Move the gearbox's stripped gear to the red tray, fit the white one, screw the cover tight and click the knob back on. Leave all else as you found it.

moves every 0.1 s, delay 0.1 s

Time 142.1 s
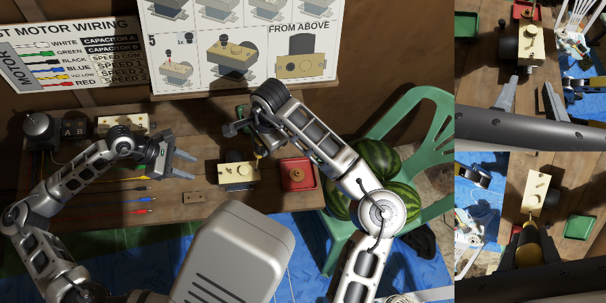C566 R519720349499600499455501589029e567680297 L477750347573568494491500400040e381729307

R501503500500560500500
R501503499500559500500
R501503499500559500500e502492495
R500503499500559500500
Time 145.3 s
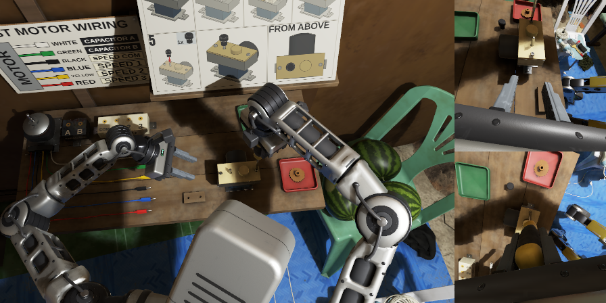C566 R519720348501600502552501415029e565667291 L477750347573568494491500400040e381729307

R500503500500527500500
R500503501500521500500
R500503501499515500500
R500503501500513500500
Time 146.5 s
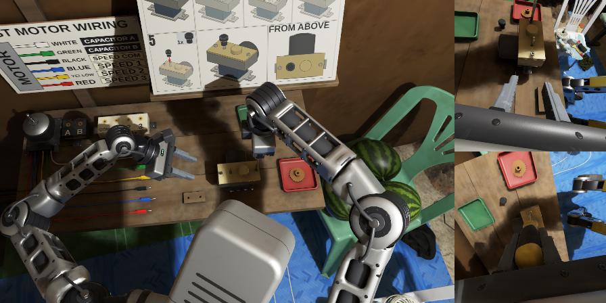C566 R519720348502600501501501400029e562663290 L477750347573568494491500400040e381729307

R500503501499512500500
R500503501499513500500
R501503500500513500500
R501503500500513500500
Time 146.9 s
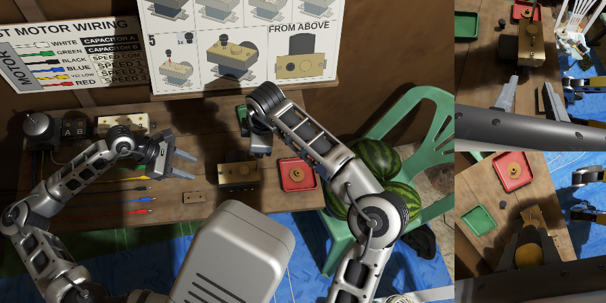C566 R518720348502600501489501401029e561663290 L477750347573568494491500400040e381729307

R501503500500513500500
R500500500500497500500
hold
hold
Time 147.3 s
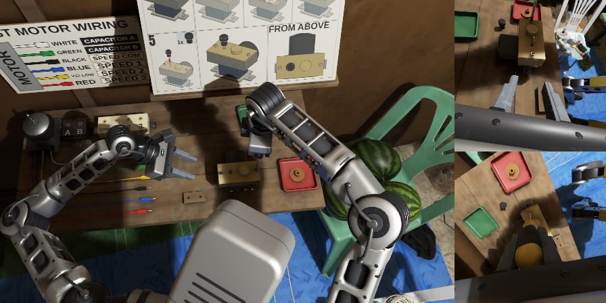C566 R518720348502600501487501401029e561663290 L477750347573568494491500400040e381729307

hold
hold
R500495501
R501490501499496500500
R501484500499476500500
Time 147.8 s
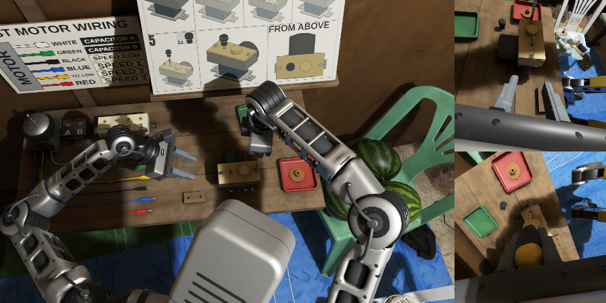C566 R519719348502600501488501401029e561663290 L477750347573568494491500400040e381729307

R500481499500454500500
R498484499500444500500
R496489500500442500500
R491495500500442500500
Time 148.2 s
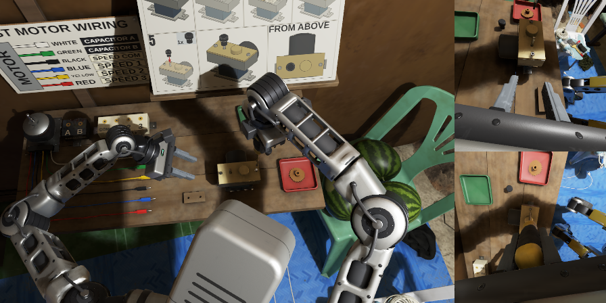C566 R518712348501600501553500415029e562664290 L477750347573568494491500400040e382729307

R487498499500442500500
R482500498500442500500
R480500498500442500500e491506507
R478500498500442500500e488505507
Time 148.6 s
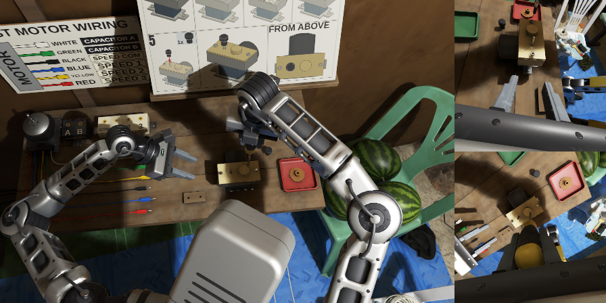C566 R512711347500600502599500486029e560667293 L477750347573568494491500400040e381729307

R477500499500442501500e486507508
R477501499500442501500
R478500499500442500500
R480500499500442500500
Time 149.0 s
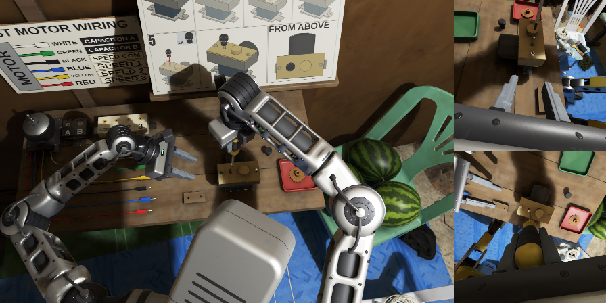C566 R502711347498600501574501568029e555670297 L477750347573568494491500400040e381729307

R483500499500442500500
R489504500500442500500
R493508500500442500500
R496515500500442500500
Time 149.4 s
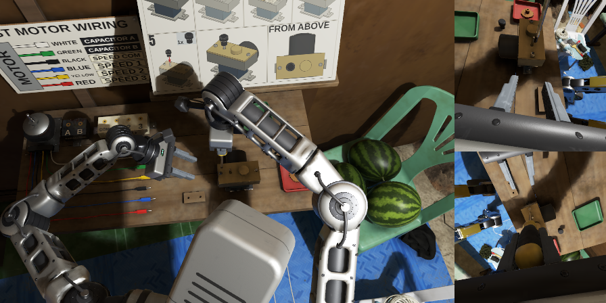C566 R496712347498600499495501600029e549674300 L477750347573568494491500400040e382729307

R498519500500446500500
R500516500500467501500
R500511500500492500500
R500506500500520500500
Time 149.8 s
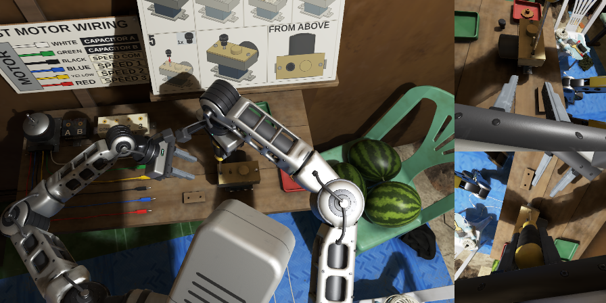C566 R495719347499600498438501579029e549680302 L477750347573568494491500400040e381729307

R500504500500542500500e503494497
R501503500500552500500
R501503500500553500500
R500503500500553500500
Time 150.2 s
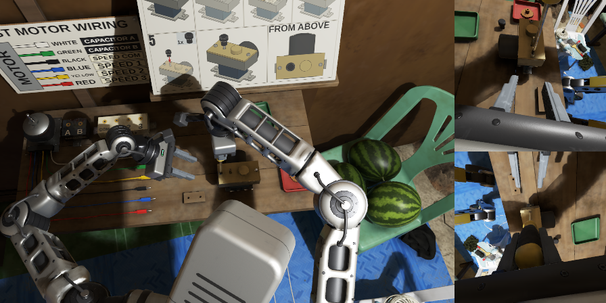C566 R495719346498600499494501600029e550678301 L477750347573568494491500400040e381729307

R500503500500554500500
R500503500500554500500
R500503500500554500500
R500503499501554500500
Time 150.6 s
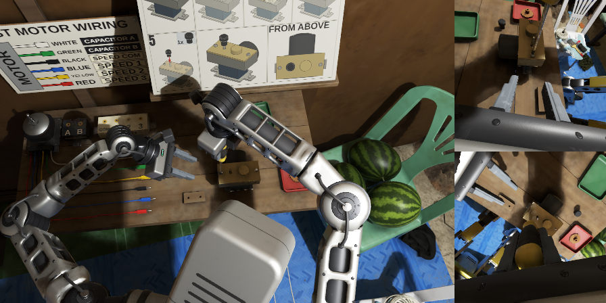C566 R495719346498600500567501574029e551675300 L477750347573568494491500400040e382729307

R500503499501554500500
R499503500500554500500
R499503501500554500500e495489495
R499503500500553500500
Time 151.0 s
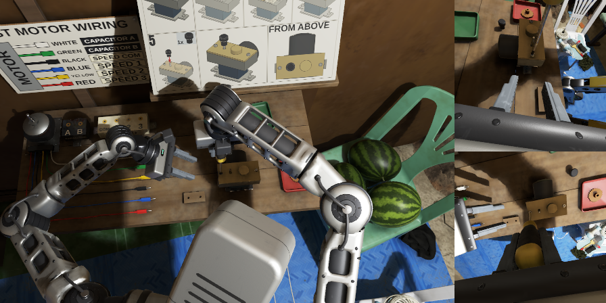C566 R495719346499600501600501503029e551672298 L477750347573568494491500400040e382729307

R499503500500553500500
R499503500500554499500
R499503501500554499500
R499503501500554499500
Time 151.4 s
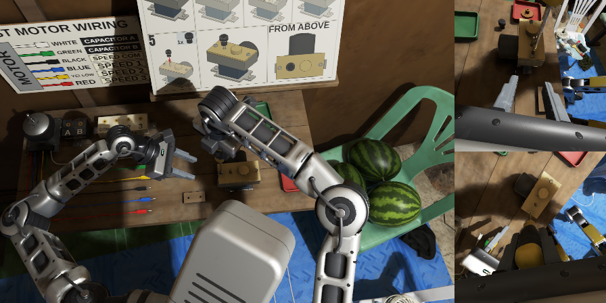C566 R495719346500600502572501431029e548668296 L477750347573568494491500400040e382729307

R499503501500550500500
R500503500500531500500
R500503500500512500500
hold
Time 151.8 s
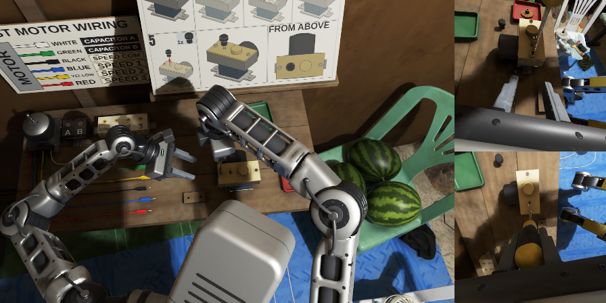C566 R495719346501600501523501403029e546665295 L477750347573568494491500400040e381729307

hold
R500499500
R500495501500496500500
R500494500500475500500
R500497499500453500500
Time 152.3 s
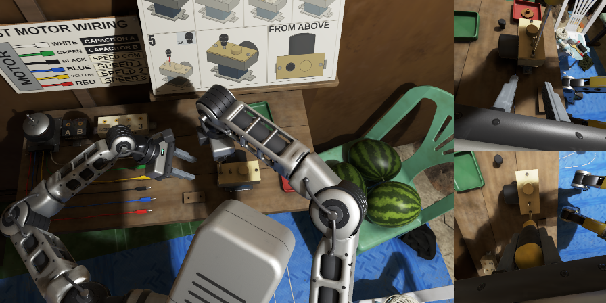C566 R495719346501600501525501403029e545665295 L477750347573568494491500400040e381729307

R501500500500443500500
R501500500501441500500
R501500500501441500500
R502500501500441500500e505507504
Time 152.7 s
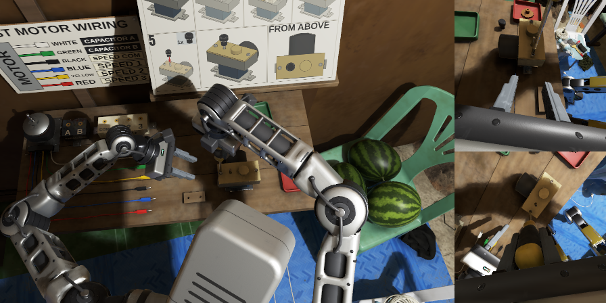C566 R495718346500600502586501449029e548669297 L477750347573568494491500400040e381729307

R501500501500440500500
R500500501500440500500
R500500500500441500500
R500500501500441500500
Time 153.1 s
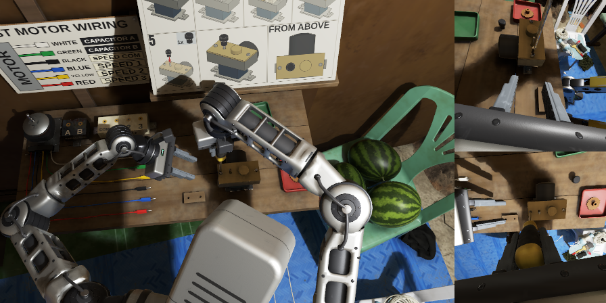C566 R495718346499600501593501536029e550672299 L477750347573568494491500400040e381728307

R501499501500441500500
R500500501500441500500
R499500501500441500500
R499500501500440500500
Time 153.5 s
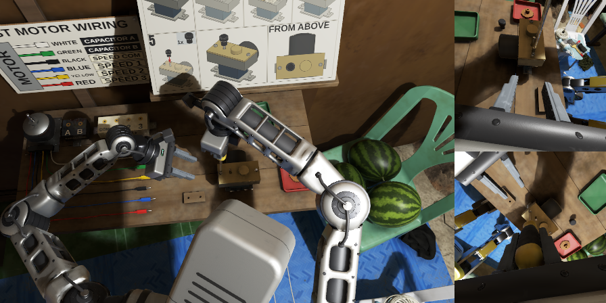C566 R495718346498600500531501595029e550676301 L477750347573568494491500400040e381728307

R499500501500440500500
R499500500500441500500
R499500500500441500500
R499500500500440500500e497502501
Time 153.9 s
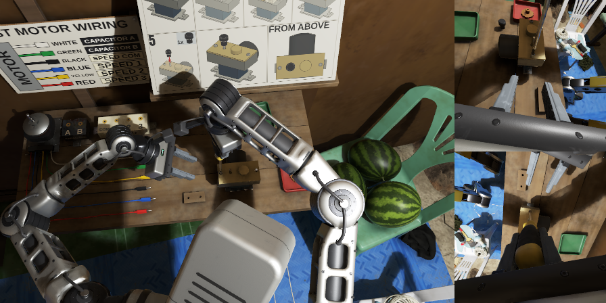C566 R495718347499600498444501583029e549680302 L477750347573568494491500400040e381728307

R499500500500440500500
R499500499500441500500
R499500499500441500500
R499500499500445500500
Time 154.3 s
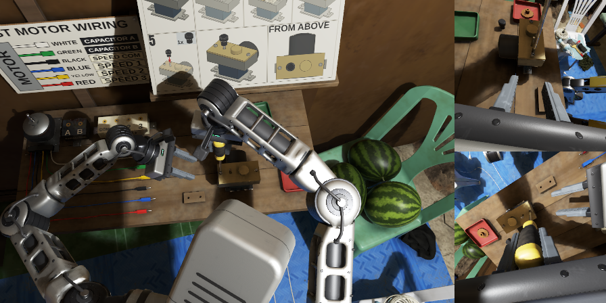C566 R495718347501600498400501508029e548681303 L477750347573568494491500400040e381728307

R499504499500465500500
R500507500500492500500
R501505501500523500500
R501504501500547500500
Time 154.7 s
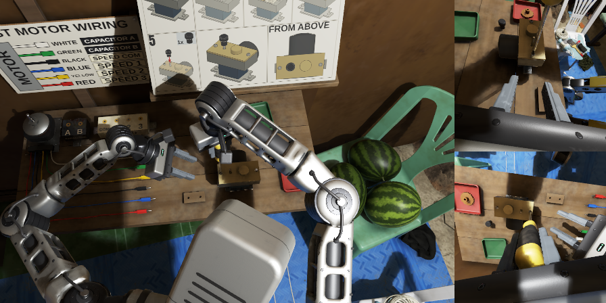C566 R494719346501600499409501459029e548683303 L477750347573568494491500400040e381728307

R501504501500558500500
R501503501500560500500
R501503501500560500500
R501503501500561500500e503494497
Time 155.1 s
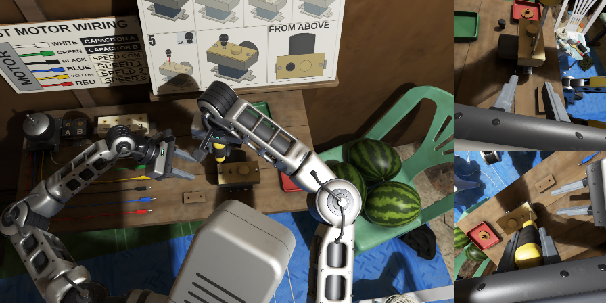C566 R495720347500600498406501534029e549682303 L477750347573568494491500400040e381728306

R501503500500561500500
R501503500500560500500
R501503500500560500500
R501503500500561500500
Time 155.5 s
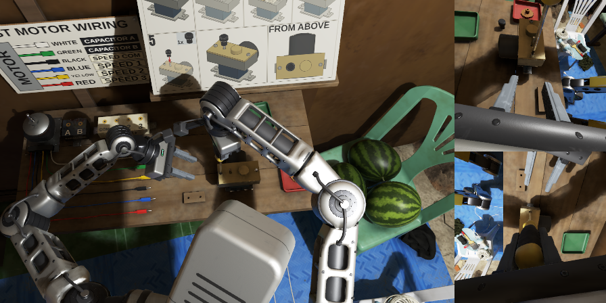C566 R495720347499600499468501595029e550679302 L477750347573568494491500400040e382729307

R500503500500561500500
R500503500500560500500
R500503499500560500500e502490495
R500503499500561500500
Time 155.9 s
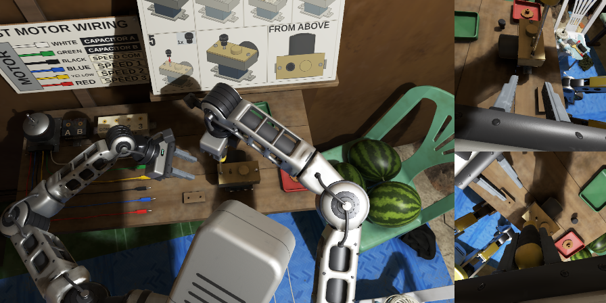C566 R495720346498600500555501584029e551677300 L477750347573568494491500400040e382729307

R500503500500561500500
R499503500500560500500
R499503500500560500500
R499503500500560499500
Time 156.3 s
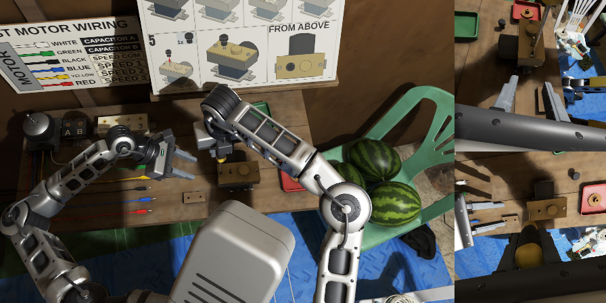C566 R495720346499600501600501509029e550672298 L477750347573568494491500400040e381729307

R499503500500560499500
R499503500500561500500
R499503500500561500500e493488494
R499503501500556500500
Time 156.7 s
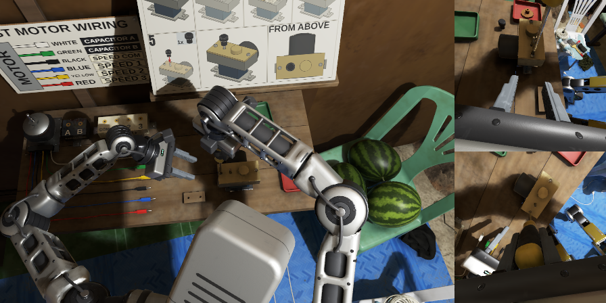C566 R495720346500600501569501428029e548668297 L477750347573568494491500400040e381729307

R499503501500535499500
R500503501500513499500
R500503500500503500500
hold
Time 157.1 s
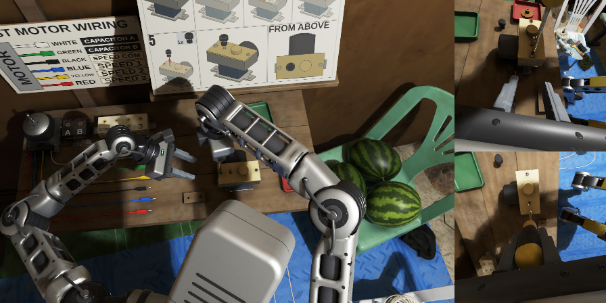C566 R494720346502600501523500403029e545665295 L477750347573568494491500400040e381729307

R500502500
R501499501
R501495501500496500500
R501494501500476500500
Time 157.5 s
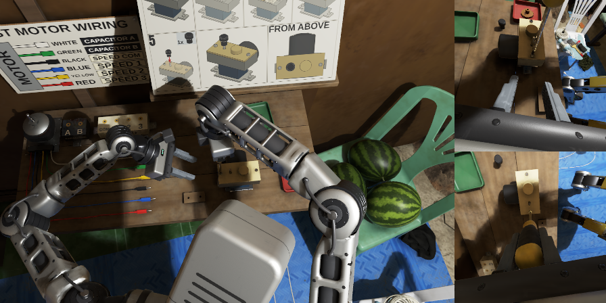C566 R494720346502600501523500403029e545665295 L477750347573568494491500400040e381729307

R500497500500453500500
R501500500500443500500
R501500500500441500500
R501500500500441500500
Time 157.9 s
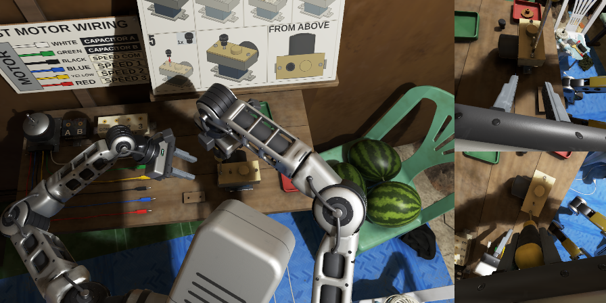C566 R495718346501600501573500432029e547668296 L477750347573568494491500400040e381729307

R500500500500441500500
R500500500500441500500
R500500500500441500500
R501500501500441500500
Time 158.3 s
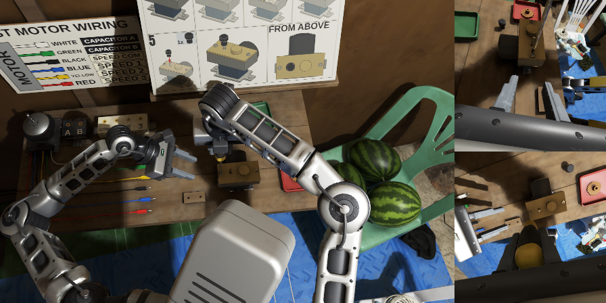C566 R495718346500600501599500514029e550672299 L477750347573568494491500400040e381729307

R501500501500440500500
R500500501500440500500
R500500500500441500500e498504503
R499500500500441500500
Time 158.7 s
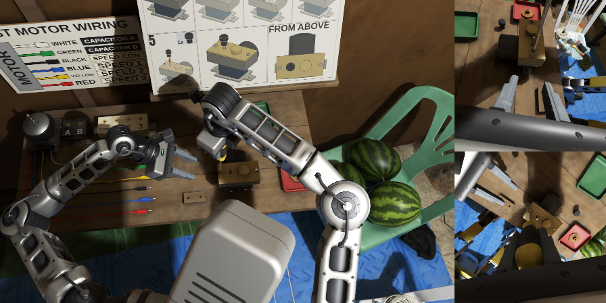C566 R495718346499600501551500586029e550676300 L477750347573568494491500400040e381729307

R499500500500441500500
R499500501500440500500
R499500501500440500500
R500500500500441500500
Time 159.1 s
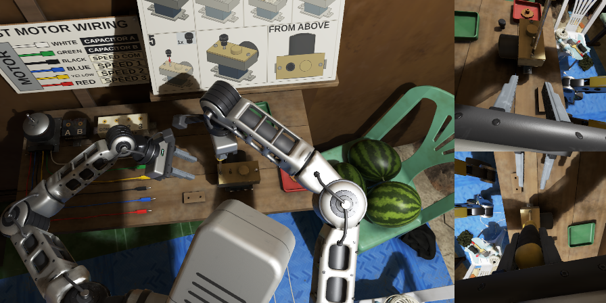C566 R495718347499600499464500593029e550679302 L477750347573568494491500400040e381729307

R500500500500441500500
R500500500500441500500
R499499499500441500500
R499499499500440500500
